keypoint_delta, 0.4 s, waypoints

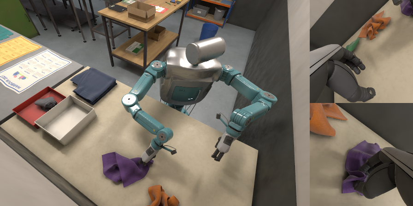R 22 865 247, -1 100 -1, -82 -1 -57, 6, tips 16 40 121, 21 59 124, 4 62 124. L 373 731 268, 0 100 0, 46 0 89, 46, tips 15 -17 124, 21 -77 125, 4 -77 125. Base. Camera 1684, 6 79 61, 100 -7 0

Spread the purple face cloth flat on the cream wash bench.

R503503502497500498506500504t501511497i500491497m500495499 L500500500498501495502501503t500499500i500501500m500499500
